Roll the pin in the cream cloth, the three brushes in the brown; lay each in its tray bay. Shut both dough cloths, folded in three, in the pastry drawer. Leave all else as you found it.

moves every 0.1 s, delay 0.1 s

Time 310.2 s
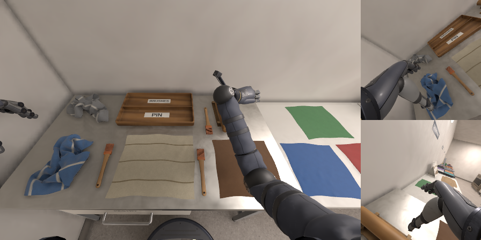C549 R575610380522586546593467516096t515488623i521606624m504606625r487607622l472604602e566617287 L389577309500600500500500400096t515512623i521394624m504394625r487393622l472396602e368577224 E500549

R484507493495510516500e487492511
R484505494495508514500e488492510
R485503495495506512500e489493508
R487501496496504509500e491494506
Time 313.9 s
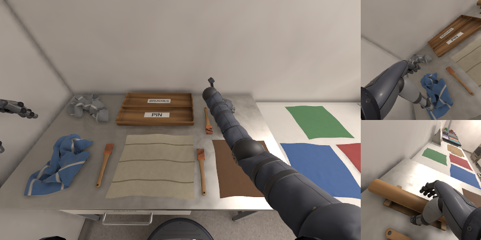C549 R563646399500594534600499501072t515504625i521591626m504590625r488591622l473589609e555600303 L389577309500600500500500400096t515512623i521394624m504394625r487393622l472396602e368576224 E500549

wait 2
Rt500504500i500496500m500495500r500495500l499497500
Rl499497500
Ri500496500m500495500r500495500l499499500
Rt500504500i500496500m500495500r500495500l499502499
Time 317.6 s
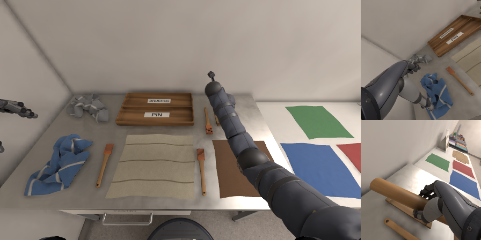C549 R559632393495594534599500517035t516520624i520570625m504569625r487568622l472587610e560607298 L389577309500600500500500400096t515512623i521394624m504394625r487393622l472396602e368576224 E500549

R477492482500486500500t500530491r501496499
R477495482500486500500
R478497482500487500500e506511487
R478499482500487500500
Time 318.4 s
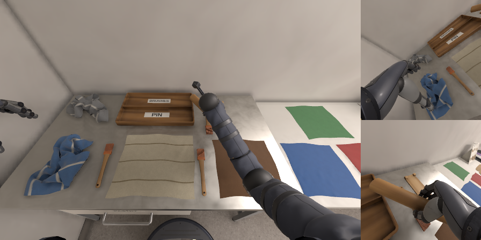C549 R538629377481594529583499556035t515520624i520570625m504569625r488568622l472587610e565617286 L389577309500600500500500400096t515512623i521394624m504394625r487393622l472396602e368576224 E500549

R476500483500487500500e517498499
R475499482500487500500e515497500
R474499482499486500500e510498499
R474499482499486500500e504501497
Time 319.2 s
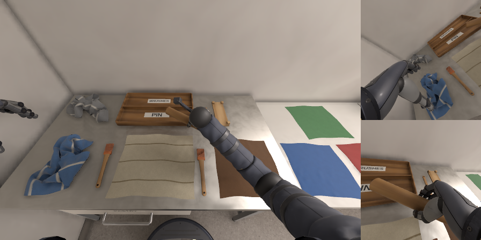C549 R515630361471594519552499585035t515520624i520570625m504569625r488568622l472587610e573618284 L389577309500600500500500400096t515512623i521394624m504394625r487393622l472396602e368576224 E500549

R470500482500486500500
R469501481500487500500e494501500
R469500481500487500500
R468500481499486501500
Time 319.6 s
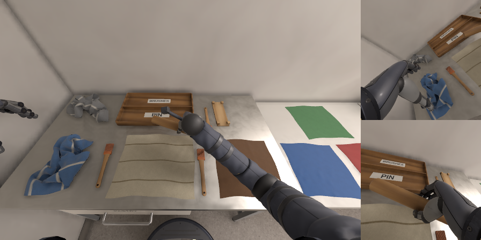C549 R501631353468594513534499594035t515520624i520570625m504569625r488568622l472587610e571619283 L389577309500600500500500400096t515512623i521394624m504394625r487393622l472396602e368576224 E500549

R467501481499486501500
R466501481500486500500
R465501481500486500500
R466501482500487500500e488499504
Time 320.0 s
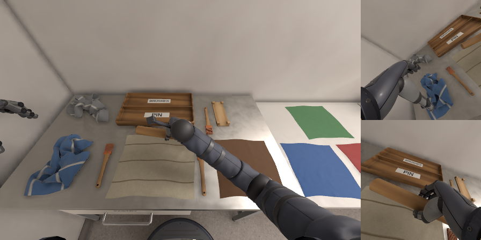C549 R486631344466594505513500599035t515520624i520570625m504569625r488568622l472587610e566620283 L389577309500600500500500400096t515512623i521394624m504394625r487393622l472396602e368576224 E500549

R473501485500490500500e490498504
R481500489500492500500
R490499494
hold
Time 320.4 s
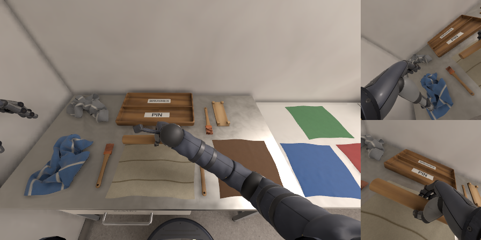C549 R475632338466594500498500600035t515520624i520570625m504569625r488568622l472587610e561619284 L389577309500600500500500400096t515512623i521394624m504394625r487393622l472396602e368576224 E500549

R500499500500500501500
hold
R501499500
hold
hold
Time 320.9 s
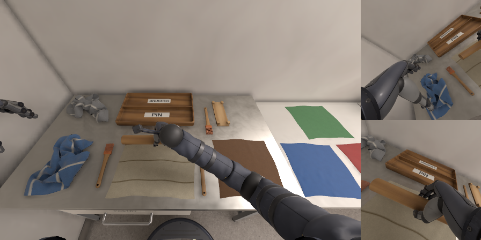C549 R475632338466594500498500600035t515520624i520570625m504569625r488568622l472587610e561619284 L389577309500600500500500400096t515512623i521394624m504394625r487393622l472396602e368576224 E500549

B496500500
B484500500
B468500500
B457500500
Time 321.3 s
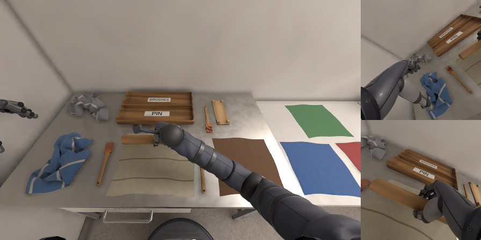C549 R475633337466594499498500600035t515520624i520570625m504569625r488568622l472587610e561619283 L389578308500600499500499400096t515512623i521394624m504394625r487393622l472396602e368576223 E500549

B453500500
B458500500
B471500500
B488500500
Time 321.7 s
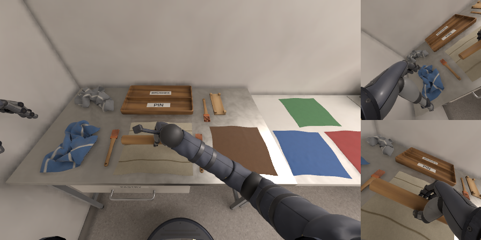C548 R475632339465594500498499600035t515520624i520570625m504569625r488568622l472587610e561620288 L389577309500600501500501400096t515512623i521394624m504394625r487393622l472396602e368577228 E500549

hold
hold
hold
hold
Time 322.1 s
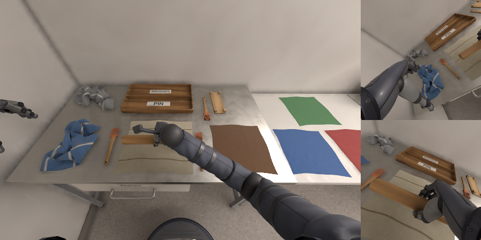C549 R475632337466594499498500600035t515520624i520570625m504569625r488568622l472587610e561619283 L389577309500600500500500400096t515512623i521394624m504394625r487393622l472396602e368576223 E500549

hold
hold
hold
R500504501
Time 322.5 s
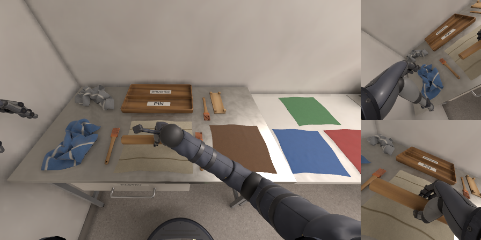C549 R475632338466594500498499600035t515520624i520570625m504569625r488568622l472587610e561619284 L389577309500600500500500400096t515512623i521394624m504394625r487393622l472396602e368576224 E500549

R499508500500501500500
R498514500
R497518500500501500500
R497520501499502500500
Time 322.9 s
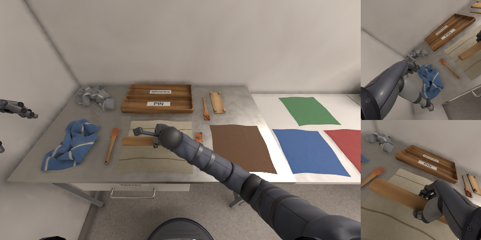C549 R474637339466594500499500600035t515520624i520570625m504569625r488568622l472587610e560620283 L389577309500600500500500400096t515512623i521394624m504394625r487393622l472396602e368576224 E500549

R498519501
R498515501500501500500
R499510500t500529491i500484496m500489496r500496499
R499504500
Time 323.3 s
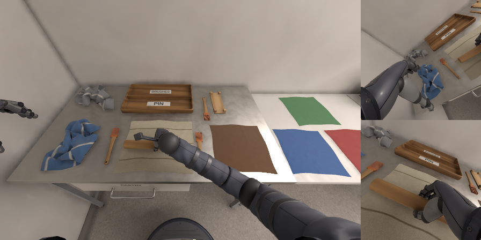C549 R473645339466594500501501600035t515520624i520570625m504569625r488568622l472587610e560622280 L389577309500600500500500400096t515512623i521394624m504394625r487393622l472396602e368576224 E500549

hold
hold
hold
R501499499
R501501499
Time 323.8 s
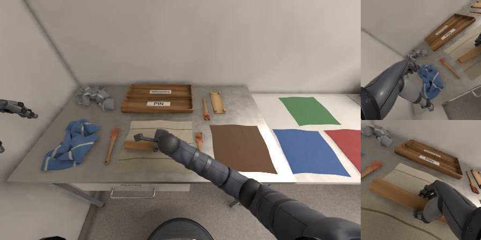C549 R473646339466594500501500600035t515520624i521570625m503569625r487568622l472587610e560622279 L389577309500600500500500400096t515512623i521394624m504394625r487393622l472396602e368576224 E500549

R500502500
R500503500
R500502500
R501503500
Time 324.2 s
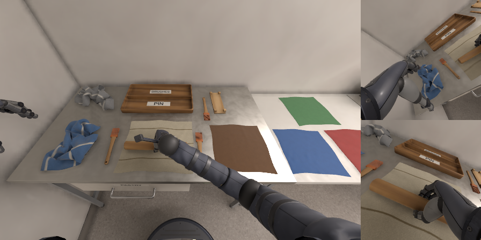C549 R473647339466594500501500600035t515520624i521570625m503569625r487568622l472587610e560623279 L389577309500600500500500400096t515512623i521394624m504394625r487393622l472396602e368576224 E500549

R501503499
R500502499
R500501500
hold
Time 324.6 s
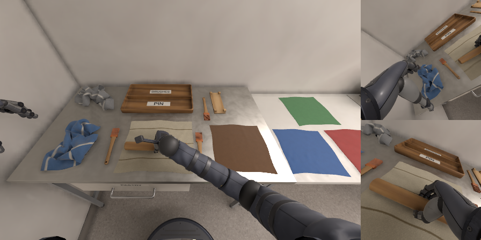C549 R472649339466594500501500600035t515520624i521570625m503569625r487568622l472587610e560623278 L389577309500600500500500400096t515512623i521394624m504394625r487393622l472396602e368576224 E500549

hold
R500501500
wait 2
R500502500t499522494i500488497m501492497r500497499
Rt500508499i500496499m500497499r500499500
Rt500499500i500501500m500501500r500501500l500501500
Rt500498500i500503500m500502500r500503500
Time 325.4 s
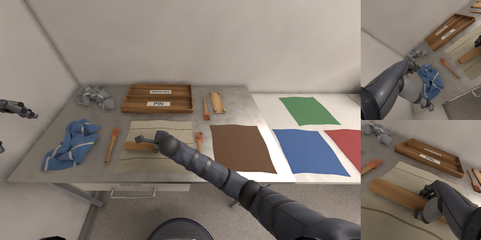C549 R472649339465594500501500600036t515519624i521570625m503569625r487568622l472587610e560623279 L389577309500600500500500400096t515512623i521394624m504394625r487393622l472396602e368576224 E500549

Rt500498500i500504500m500504500r500504500l500503499
Rt500497500i500504500m500505500r500505500l500504499
Rt500491500i500511500m500512500r500515500l500510496
Rt500493500i500509500r500516500l500507497
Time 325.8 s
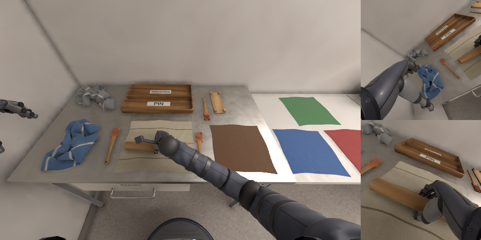C549 R472649339466594500501500600044t515516624i521575625m503574625r487572621l472592608e560623278 L389577309500600500500500400096t515512623i521394624m504394625r487393622l472396602e368576224 E500549

Rt500496500r500515500l500502499
Rr500509500l500498501
Rl500497501
Rr500501500l500497501
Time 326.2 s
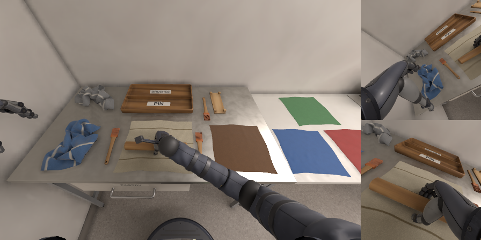C549 R472649339466594500501500600058t515510624i521583625m503583625r488589621l472593608e560623278 L389577309500600500500500400096t515512623i521394624m504394625r487393622l472396602e368576224 E500549

Rr500499500l500496501
Rr500498500l500495501
Rr500497500l500495501
Rr500496500
Rr500496500l500499500
Rr500496500
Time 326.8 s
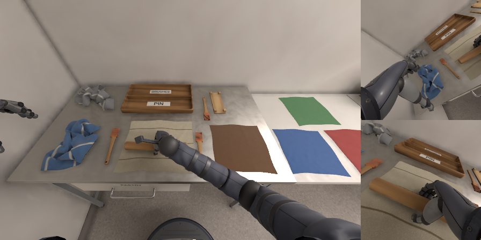C549 R472649339466594500501500600058t515510624i521583625m503583625r488587621l472586610e560623278 L389577309500600500500500400096t515512623i521394624m504394625r487393622l472396602e368576224 E500549

R501501499
Rr500498500
hold
R500501500
hold
R500495500
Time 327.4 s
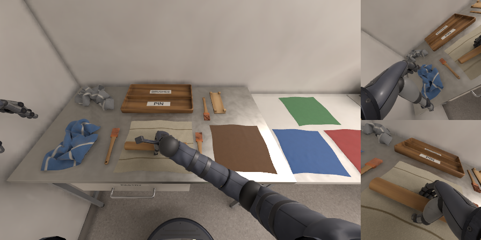C549 R473649339466594500501500600058t515510624i521583625m503583625r488584621l472586609e560623278 L389577309500600500500500400096t515512623i521394624m504394625r487393622l472396602e368576224 E500549

R500484500e499496507
R499475500e498494510
R500473500r500501500e497493510
R500479500
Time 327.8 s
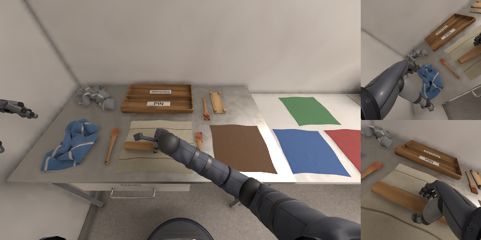C549 R473643339466594500501500600058t515510624i521583625m503583625r488583621l472586609e559622280 L389577309500600500500500400096t515512623i521394624m504394625r487393622l472396602e368576224 E500549

R500490500
hold
hold
R503499499500500499500t500508500i500492500m501492500r500492500l500492500 L505506501t500492501i500508501m500508500r500509500l500506503
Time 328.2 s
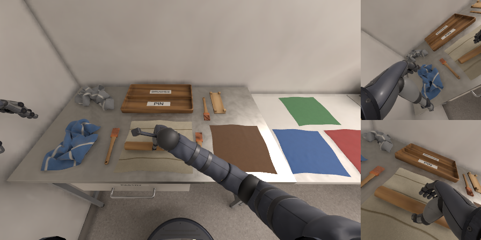C549 R473638339466594500501500600058t515510624i521583625m503583625r488584621l472586609e559621282 L389577309500600500500500400096t515512623i521394624m504394625r487393622l472396602e368576224 E500549

R505498498500500498500t500503500i500498500m501499500r500494500l500494500 L511514502t500489501i500512501m500512500r500512500l500509505
R508498496500500497500t501513499i500494500m500497500r500494500l500495500 L518521502t500488501i500513501m500512500r500512500
R510498495500500497500t500504500i500495500m500495500r500496500l500497500 L523527503t500488500i500511500m500512500r500512500l501506503
R511498494500500497500t500504500m500495500r500495500l500496500 L525529503t500488500i500511500m500512500r500512500l501509503
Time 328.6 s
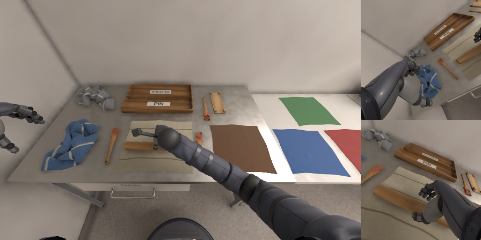C549 R475637338468595500501500600049t515516624i521579625m504580625r488578621l472579609e560620282 L393583310500600500500500400081t515501624i521406626m504405625r487405622l472403606e369578223 E500549

R512499493500499496500t499501500i500496500m500495500l500496500 L524530503t500488500i500511500m500512500r500512500l501510502
R512499493500499496500t500506499i500497499m500499500 L524530504t500488500i500511500m500512500r500512500l500510501
R511499493500500496500t501516496i500491498m500496499 L524530504t500489500i500511500m500512500r500511500l500512500
R512499492500500496500t500502500i500498500m500499500 L524529504t500492500i500505500m500505500r500505500l500510500e497492502
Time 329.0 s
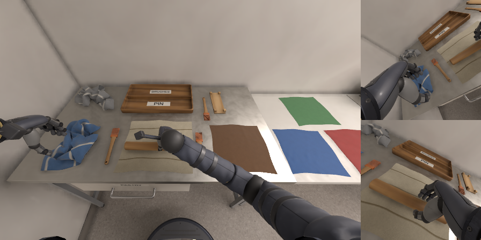C549 R480637335473596500501500600037t515521624i521573625m504574625r488573621l472575609e563621282 L404596311500600500500500400052t515487624i521420626m504420625r488420622l473415609e369579221 E500549

R513500491499499496500t500506499i500496500m500496500 L524529504t500498500i500504500m500504500r500504500l500505500e495489505
R512500491500499497500t499491502i500505501m500500501 L524529503t500501500i500501500m500501500l500502500e494486509
R512500491500500497500 L524529504t500496499i500505499m500503499e493483516
R513500491500500496500 L525530504t500498500i500501500m500501500
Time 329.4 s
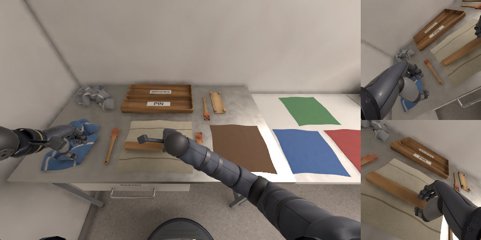C549 R485637331479598500500500600027t515528623i521568625m504571625r488573621l472575609e566621281 L414609313500600500500500400039t515481625i521427626m504427625r488427622l473424609e367574224 E500549

R513500491500499495500 L524529505t500495500i500503500m500502500
R512502491499500495500 L520525504501499500500t500500501i500498500m500500501
R510503492499500496500 L517522502t500501500i500499500e502425559
R510504492500500496500 L518523502m500499500
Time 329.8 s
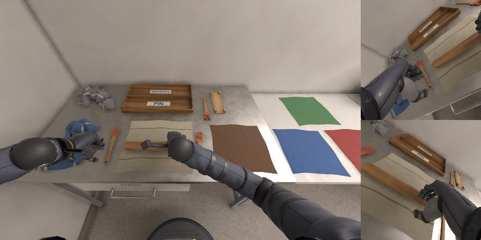C549 R491637327485599500500500600036t515521624i521572625m504572626r488573621l472575609e570621280 L425622315499600500500500400033t515477624i521429625m504428625r488427622l473425609e364556240 E500549

R512507490500500495500 L523527503499500499500
R514509488500500494500e510500497 L524528504e523488563
R513510488500500494500e511499497 L523528503e527495560
R512510488500500495500 L522526503e539490564
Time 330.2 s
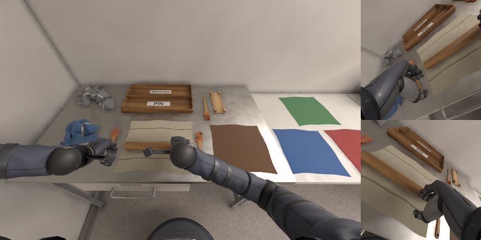C549 R497640323492600500500500600036t515521624i521572625m504572626r488573621l472575609e573622278 L433633316499600500501500400036t515479624i521428625m504428625r488427622l473425609e371539268 E500549

R511509490500500496500 L518521503e550481563
R509507492500500496500 L514516502e555478555
R505504495 L508508501e539485533
R501501498 L502502500e515494511
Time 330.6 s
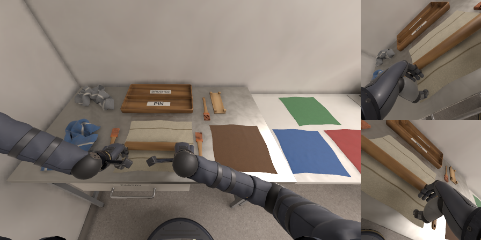C549 R502644318500600500500500600036t515521624i521572625m504572626r488573621l472575609e577622276 L441643317500600500501500400036t515479624i521428625m504428625r488427622l473425609e391532295 E500549

Le502498501
hold
hold
hold
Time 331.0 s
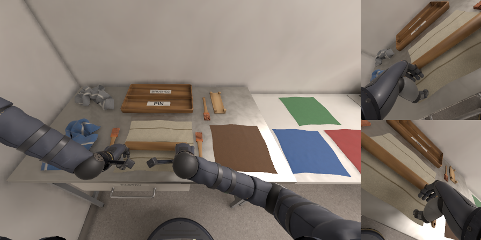C549 R502644318500600500500500600036t515521624i521572625m504572626r488573621l472575609e577622276 L442643318500600500501500400036t515479624i521428625m504428625r488427622l473425609e396531298 E500549

hold
R501500500 L501500500
R500500500
hold
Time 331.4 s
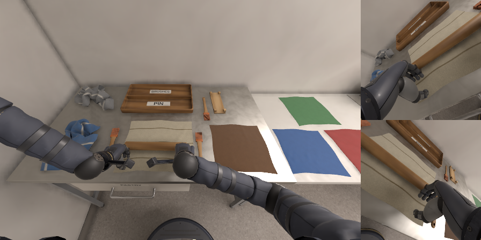C549 R502644318500600500500500600036t515521624i521572625m504572626r488573621l472575609e577622276 L442643317500600500501500400036t515479624i521428625m504428625r488427622l473425609e395531298 E500549

hold
hold
L497482500e485489483
L495463500e472478465
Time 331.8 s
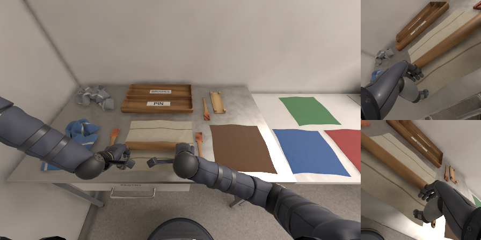C549 R502644318500600500500500600036t515521624i521572625m504572626r488573621l472575609e577622276 L442643317500600500501500400036t515479624i521428625m504428625r488427622l473425609e395531297 E500549

L494456499e479469463
L495460499
L498476500
hold
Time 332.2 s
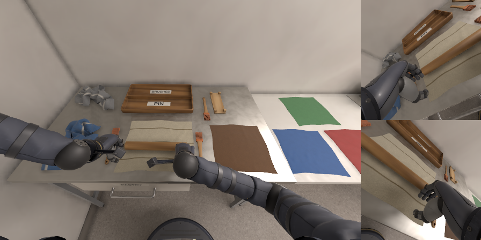C549 R502644318500600500500500600036t515521624i521572625m504572626r488573621l472575609e577622276 L440625318500600501501501400036t515479624i521428625m504428625r488427622l473425609e388519284 E500549

hold
hold
hold
hold
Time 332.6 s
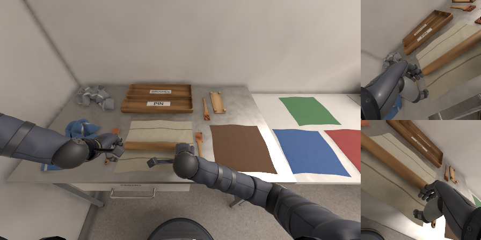C549 R502644318500600500500500600036t515521624i521572625m504572626r488573621l472575609e577622276 L440625317500600500501500400036t515479624i521428625m504428625r488427622l473425609e387517282 E500549

L500499499
hold
L499500500
hold
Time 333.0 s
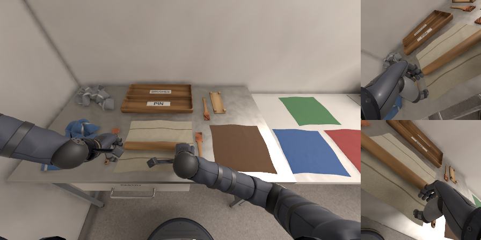C549 R502644318500600500500500600036t515521624i521572625m504572626r488573621l472575609e577622276 L440625317500600500501500400036t515479624i521428625m504428625r488427622l473425609e387517282 E500549

hold
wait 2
L496498501501499501500
L488495503502498502500
L480493505503496503500e487500482
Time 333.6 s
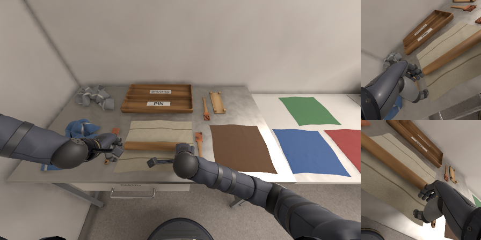C549 R502644318500600500500500600036t515521624i521572625m504572626r488573621l472575609e577622276 L439624317499600501502501400036t515479624i521428625m504428625r488427622l473425609e387516281 E500549

L474490506504494504500e481504475
L469489504504493504500e479506469
R500500500 L466489503504492504500e478509465
L465490500504491505500e477515462
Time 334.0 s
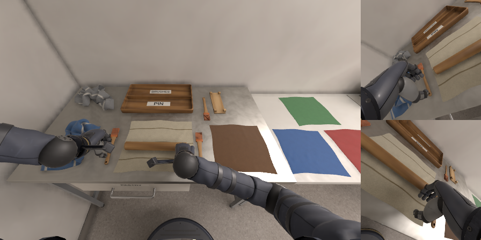C549 R502644318500600500500500600036t515521624i521572625m504572626r488573621l472575609e577622276 L428620320494600506509506401036t515479624i521428625m504428625r488427622l473425609e379518270 E500549

L467493497503491504500e477522460
L473497494502491503500e477530461
L480501493500493501500e480539462
L489506492499495499500e484544467
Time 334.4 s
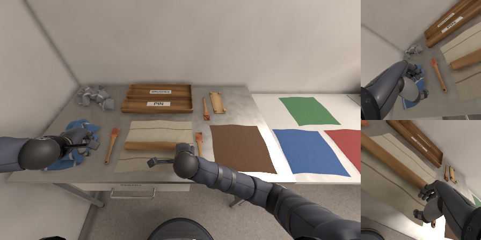C549 R502644318500600500500500600036t515521624i521572625m504572626r488573621l472575609e577622276 L413617319488599509522512403036t515479624i521428625m504428625r488427622l473425609e369527253 E500549

L499509493498497498500e488547475
L509511495497500498500e492553483
L518511498496504497500e496554489
L525510500496506496500e501553497
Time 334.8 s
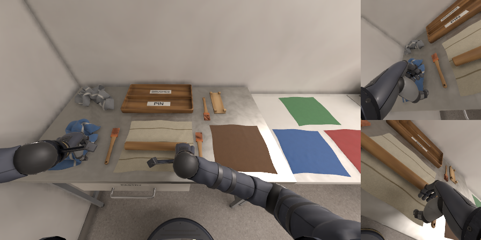C549 R502644318500600500500500600036t515521624i521572625m504572626r488573621l472575609e577622276 L413621316490599506527508404036t515479624i521428625m504428625r488427622l473425609e364548241 E500549

L530508502497508496500e505546506
L534505504498510496500e507541511
L533503504498510497500e509536514
L530502503499509498500e509529514
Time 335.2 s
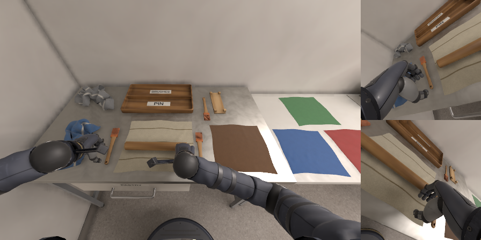C549 R502644318500600500500500600036t515521624i521572625m504572626r488573621l472575609e577622276 L425625317497600501515502401036t515479624i521428625m504428625r488427622l473425609e366569243 E500549

L525500503500509498500
L519499502499507498500
L512499501499504499500
L505499500500502500500
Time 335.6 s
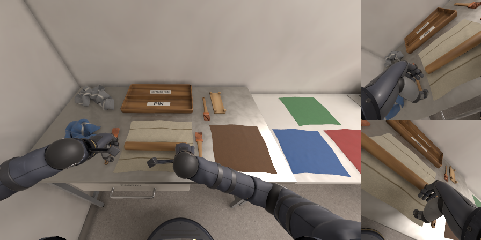C549 R502644318500600500500500600036t515521624i521572625m504572626r488573621l472575609e577622276 L437625318500600500502500400036t515479624i521428625m504428625r488427622l473425609e369580248 E500549

hold
L500500500
hold
hold
